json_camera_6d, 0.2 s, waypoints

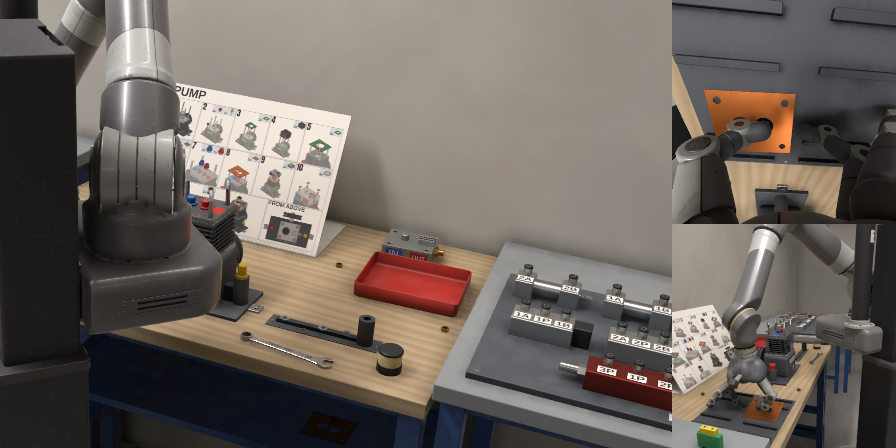R -537 61 1805, 2 93 36, 31 -34 89, 30, tips 0 -28 158, 30 125 157, 0 25 160, -30 125 157. Base. Camera 1596, 9 -92 -39
{"arm": {"position": [-0.537, 0.061, 1.805], "rotation": [-0.950, -0.097, 0.296, 0.311, -0.342, 0.887], "gripper": 0.030, "thumb": [0.000, -0.028, 0.158], "index": [0.030, 0.125, 0.157], "middle": [0.000, 0.025, 0.160], "ring": [-0.030, 0.125, 0.157]}, "base": [0.000, 0.000, 0.000]}

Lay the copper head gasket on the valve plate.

{"arm": {"position": [-0.537, 0.061, 1.805], "rotation": [-0.951, -0.098, 0.295, 0.310, -0.344, 0.886], "gripper": 0.027, "thumb": [0.000, -0.025, 0.158], "index": [0.030, 0.124, 0.158], "middle": [0.000, 0.023, 0.160], "ring": [-0.030, 0.124, 0.157]}, "base": [0.000, 0.000, 0.000]}
